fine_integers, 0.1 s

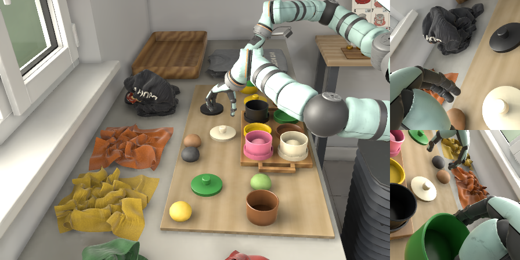R 566 -239 165, 1 0 -100, 77 63 1, 73, tips 12 -3 105, 20 84 106, 5 82 106. L 656 -24 123, 0 0 -100, -87 49 0, 56, tips 13 -5 105, 20 -74 106, 6 -74 105. Base. Camera 603 987 690, 12 -84 -53, -99 -11 -5
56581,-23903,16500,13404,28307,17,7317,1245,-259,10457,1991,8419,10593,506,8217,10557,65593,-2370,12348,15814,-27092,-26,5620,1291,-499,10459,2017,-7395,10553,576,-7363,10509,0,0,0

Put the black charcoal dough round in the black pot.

52487,-20592,16626,11812,29107,-26,5822,1297,662,10598,1925,7878,10731,526,7920,10560,68546,728,11882,17704,-25982,27,5570,1312,-573,10455,2020,-7372,10555,580,-7335,10506,1,16,4
